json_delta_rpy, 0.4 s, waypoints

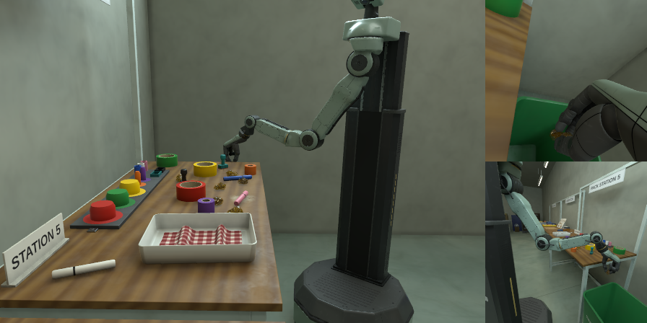R 173 -664 819, 0 2 -100, 13 -99 -2, 6, tips 20 41 149, 31 65 150, 8 67 150, -14 49 79. Base. Camera 1602 582 1246, -76 -62 -22, -63 77 1

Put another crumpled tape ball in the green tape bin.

{"arm": {"position": {"x": -20.4, "y": -32.9, "z": -86.8}, "rotation": {"roll": -1.1, "pitch": 0.2, "yaw": -2.4}, "grip": 0.00, "thumb": {"thumb_x": 0.1, "thumb_y": 3.5, "thumb_z": -0.3}, "index": {"index_x": -0.2, "index_y": -0.8, "index_z": -0.3}, "middle": {"middle_x": 0.6, "middle_y": -2.9, "middle_z": -1.4}, "ring": {"ring_x": 0.0, "ring_y": -0.1, "ring_z": -1.6}}, "base": {"forward": 0.7, "left": 0.0, "turn_left": 0.0}}
